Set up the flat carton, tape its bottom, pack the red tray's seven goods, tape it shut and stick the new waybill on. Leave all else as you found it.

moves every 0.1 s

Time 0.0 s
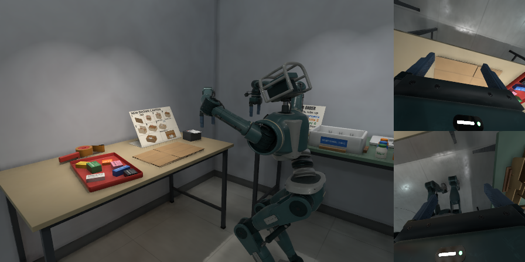C513 R604570667501600500563500578110e679522670 L518579627500600500437500423110e515537552

hold
R500499500 L500499500
R500495500e500495500 L500495500e500495500
R500489500e500489500 L500489500e500489500
R500484500e500483500 L500484500e500483500
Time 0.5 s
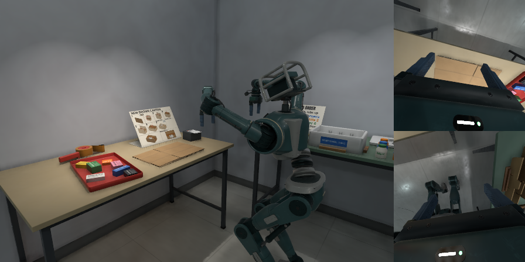C513 R604568667501600500563500578110e679520670 L518576627500600500437500423110e515535552

R500480500e500480500 L500480500e500480500
R500475500e500478499 L500475500e501478500
R500474500e500478499 L500474500e501478501
R500477500e500479500 L500477500e500479500
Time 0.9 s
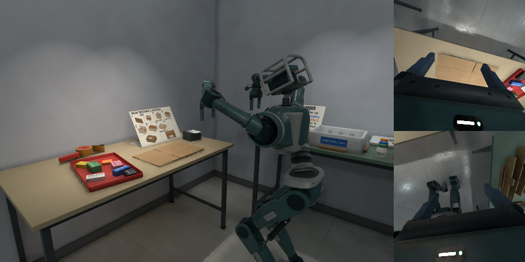C513 R604558667501600500563500578110e679511670 L518566627500600500437500423110e516526552

R500478500e500478500 L500478500e500478500
R500479500e500478500 L500479500e500478500
R500479500e500478500 L500478500e500478500
R500479500e500478500 L500478500e500478500
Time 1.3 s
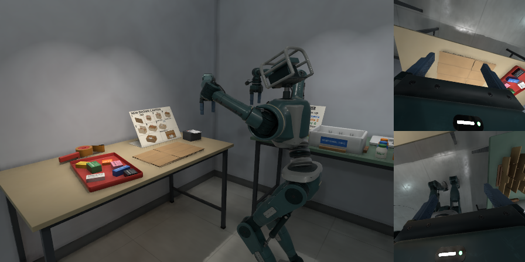C513 R604548667501600500563500578110e678501670 L518557627500600500437500423110e516516552

R500478500e500478500 L500478500e500478500
R500479500e500479500 L500479500e500479500
R500479500e500479500 L500479500e500479500
R500479500e500479500 L500479500e500479500
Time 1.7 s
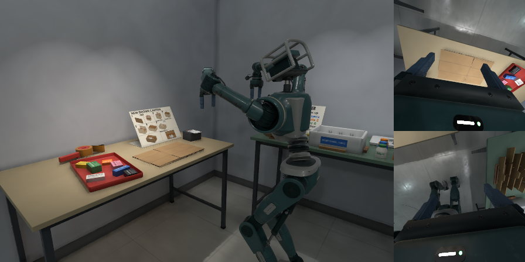C513 R604539667501600500563500578110e678492670 L518548627500600500437500423110e516507552

R500480500e500479500 L500480500e500479500
R500480500e500480500 L500481500e500480500
R500480500e500480500 L500480500e500480500
R500479500e500480500 L500479500e500480500
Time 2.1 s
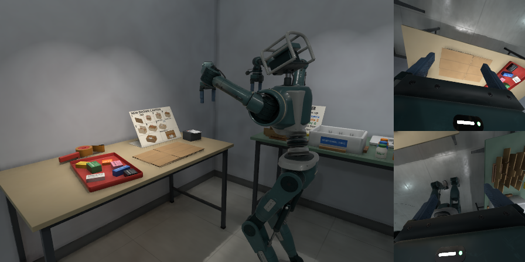C513 R604530667501600500563500578110e678483670 L518539627500600500437500423110e516498552

R500481500e500480500 L500480500e500480500
R500481500e500480500 L500481500e500480500
R500480500e500480500 L500480500e500480500
R500480500e500480500 L500480500e500480500
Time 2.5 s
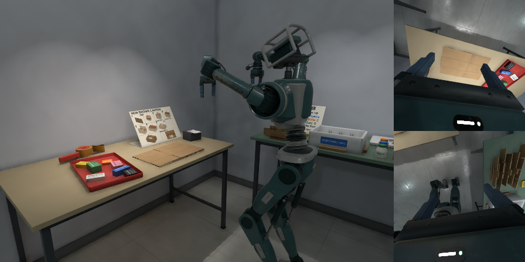C513 R604522667501600500563500578110e678475670 L518530627500600500437500423110e516490552

R500484500e500481501 L500484500e499481499
R500489500e501484502 L500489500e498484499
R500494500 L500495500
R500498500
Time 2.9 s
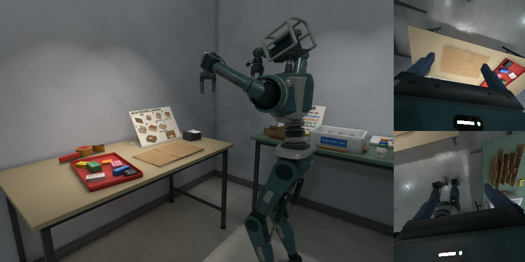C513 R604517667501600500563500578110e679468670 L518525627500600500437500423110e515483552

hold
hold
hold
L500499500
B502502500
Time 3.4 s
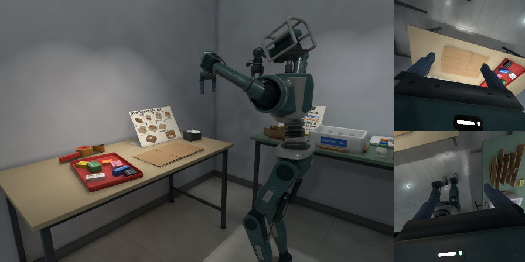C513 R604517667501600500563500578110e679468670 L518525627500600500437500423110e515484552

B506506499
B512512498
B518518497
B523523497
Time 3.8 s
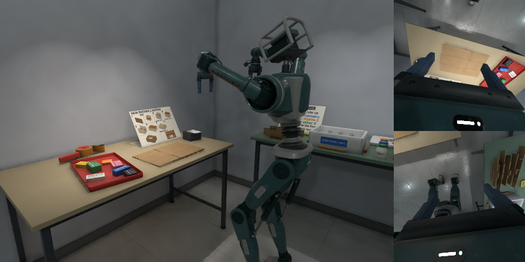C513 R599517667500600500563500578110e673468669 L512525626500600500436500423110e509484552

B528528496
B532532495
B534534495
B535535495
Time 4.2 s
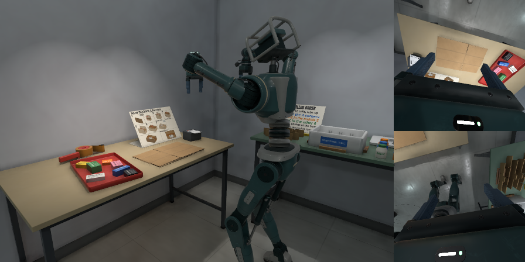C513 R581517665501600500564500577110e656468667 L494525626500600500435500424110e490484552

B536536494
B536536494
B534534495
B531531496
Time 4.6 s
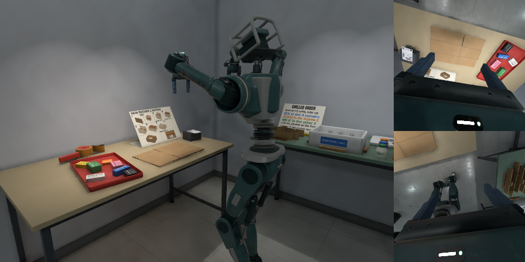C513 R561517664501600500565500576110e636468664 L473525626500600500434500425110e469484552

B527527496
B523523496
B518518497
B513512498
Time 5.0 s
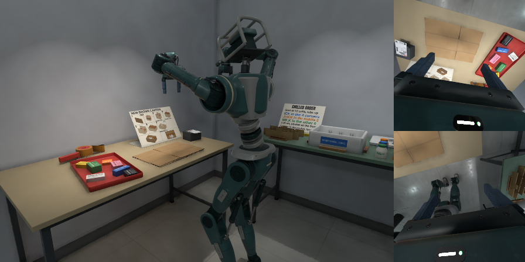C513 R548517663501600500566500575110e623468662 L460525626500600500433500426110e454484552

B506506499
hold
hold
hold
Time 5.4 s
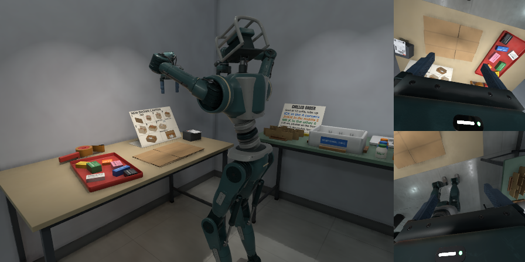C513 R546517663501600500566500575110e621468662 L458525626500600500433500426110e452484552

hold
hold
hold
R500501500499501500460 L501501500500499499460
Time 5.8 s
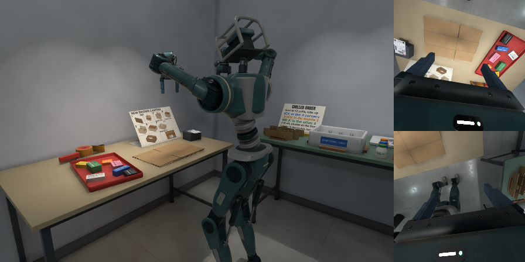C513 R546517663501600500566500575110e621468662 L458525626500600500433500426110e452484552

R499507499496505501460 L501507499500495496460
R498515497491511502460 L502515499501489491460
R496525494484519504460 L505526498501481484460
R495533492478526505460 L507533498501474479460
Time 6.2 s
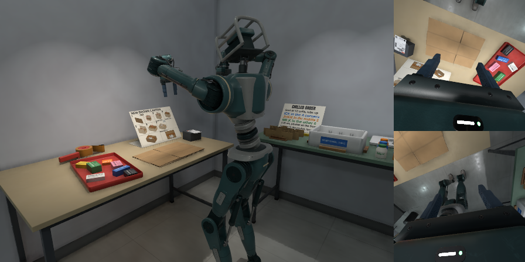C513 R545523661496599487577511563081e622472665 L459531626513599502446509416081e449488550

R493536491475531504460 L508536498500470476460
R492535491474532503464 L509536498499469475460
R491533491474532502500 L509534498499469474460e486529477
R490532492474531502500 L508533499498469474460e489527475
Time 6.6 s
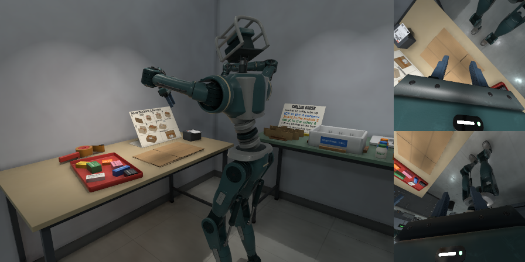C513 R542538657478588457594530513045e629486671 L463547625545588514494518402045e442501542

R488531493473531501500 L507532499498469474460
R487531495473531501500 L505532500498469474464
R485531496473530500500 L504531501498469474500
R484532496472530500500 L504531501498469475500
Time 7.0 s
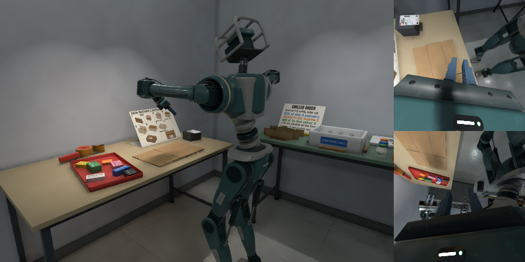C513 R536551655453566442587526458036e635504674 L465560625564568536544506410009e438515530

R483533496472530500500 L503531501498469475500
R481534497473530500500 L502531500498469475500
R479535497472529499500 L501532500498469475500
R479536497472529498500 L501532500498469475500e506527475
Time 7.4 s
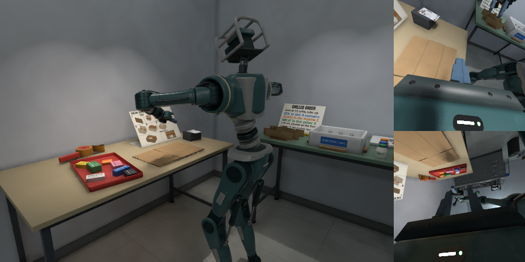C513 R528565653427542445559498420036e641526672 L466574625562546564577480439000e439528518

R478536497472529497500 L500532499497469475500
R479538498471530496500 L499532498496469475500
R479539499472530494500 L498533497496469475500
R481540500472529492500 L498534496495468475500
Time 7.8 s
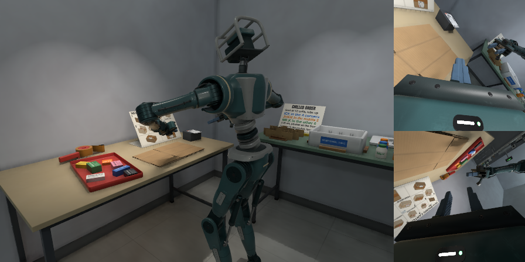C513 R519581652410527467520459411036e641545667 L466587625542531586582446480000e443541508

R483539501472528491500 L497533495494469475500
R485541502472528490500 L496533494494469475500
R487541503472528489500 L495534493493469476500
R489542503472528488500e479521501 L495535491492469475500
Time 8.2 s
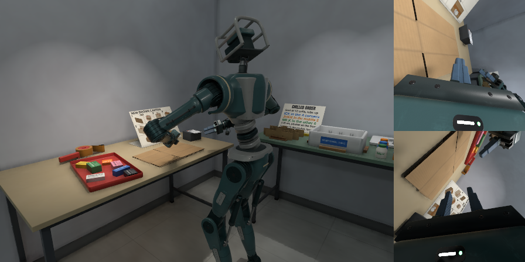C513 R512598653405531494480425437036e633555667 L464602622510530595556420520000e454559499

R490542502472527486500e478525497 L496534489493469475500
R491542500472526486500e477527495 L496536487492469476500
R492540499473526486500 L497536485492469477500
R493537498475526486500 L498533484492470478500
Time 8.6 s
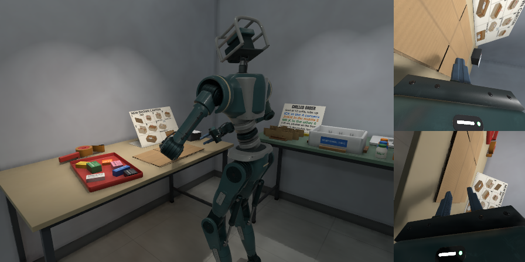C513 R507615653415550512448416486036e624566665 L462616617482544588509412546000e473577495

R496529497481520488500 L500526486494476482500
R498519496488513491500 L501517490496484489500
R499509498494507495500 L501509496498492495500
hold
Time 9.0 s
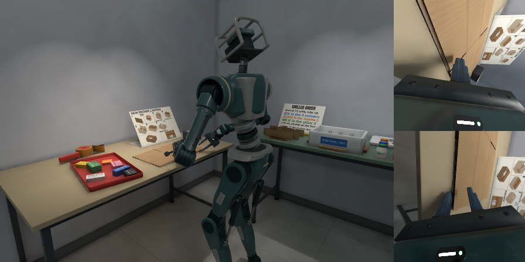C513 R506624652426564518438423516036e617573662 L462625613470554578480416550000e485584495

L500500500
hold
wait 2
R500501501
R499503501
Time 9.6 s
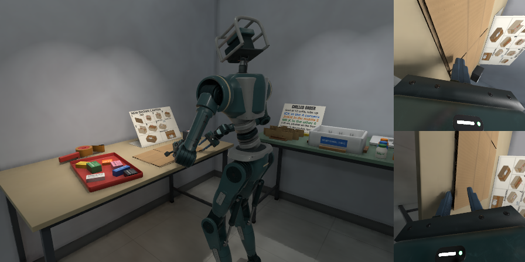C513 R506625652426564518437424516036e617573662 L462625613469554578480416551000e485584495

R498505500
R498506500
R498506500
R498505500
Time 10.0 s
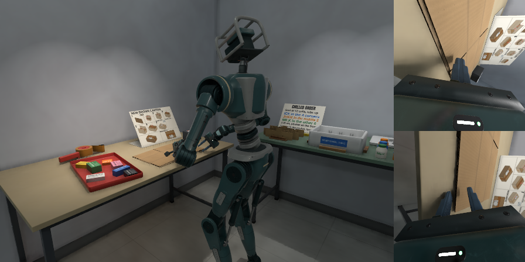C513 R505627652426564518438423516036e616574662 L462625613469554578480416551000e485584495

R499506500
R499506500
R499506500
R500500500
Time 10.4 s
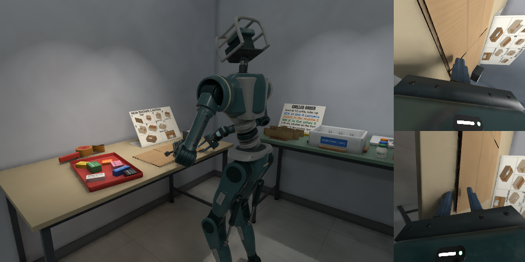C513 R505628652425564518438423516035e616575661 L463624613469554578481416550000e485584495

hold
hold
hold
hold
hold
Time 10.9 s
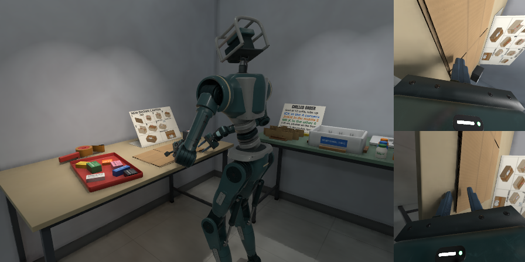C513 R505628652426564518437424516036e616575661 L462625613469554578480416551000e485584495

L501505501
R499500501 L502509502
L502512503
R498501502 L501512503
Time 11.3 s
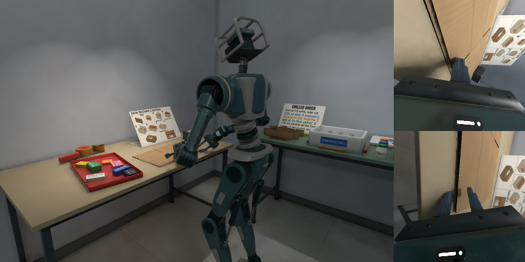C513 R505628652426565518437424516036e616575661 L463628614469554578480416550000e486585496

R497501502 L501510501
R496501503 L501509499
R494501505
R493501506501500501500
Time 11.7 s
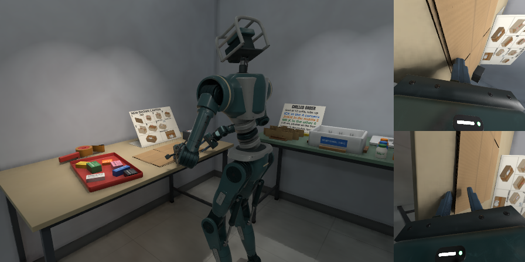C513 R503628654426564518437424516036e615575662 L463629614469552579481415549000e488586496

R494501505
R495501504
R496500503
R497498502
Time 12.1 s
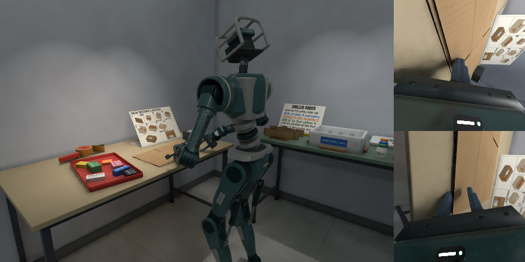C513 R502628654426564518438423515036e614575662 L463629614469552579481415549000e488586496

R497494503
R497489503 L501508499
R496486503
R495484504
